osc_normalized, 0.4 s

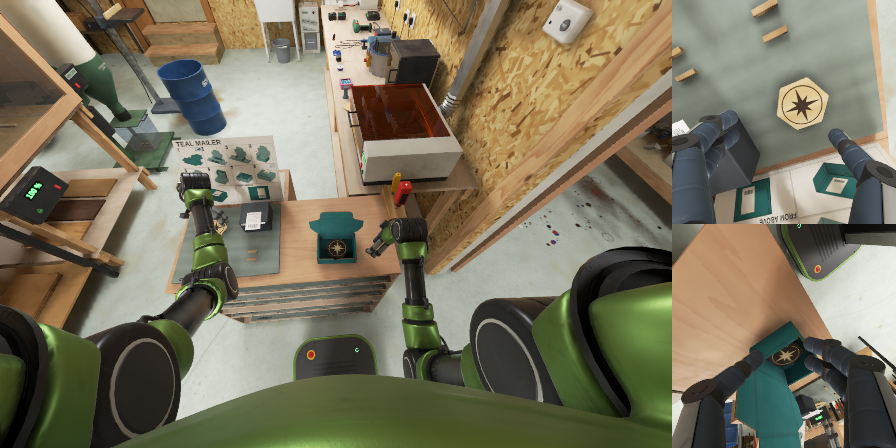R 459 -179 1006, 3 42 -91, -84 51 21, 43, tips 0 -31 145, 12 30 146, -12 30 146. L 646 451 1000, -1 -2 -100, 45 89 -2, 99, tips 0 59 146, 12 -58 147, -12 -57 147. Base. Camera 102 -5 1761, 52 -5 -85, -9 -100 0

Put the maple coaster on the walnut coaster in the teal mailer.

[0.000, 0.002, 0.000, 0.000, 0.000, 0.000, 0.30, 0.000, 0.000, 0.000, 0.000, 0.000, 0.000, 0.000, 0.000, 0.000, 0.039, 0.097, -0.202, -0.005, 0.000, 0.007, -0.58, 0.000, 0.000, 0.000, 0.000, 0.000, 0.000, 0.000, 0.000, 0.000, 0.000, 0.000, 0.000]
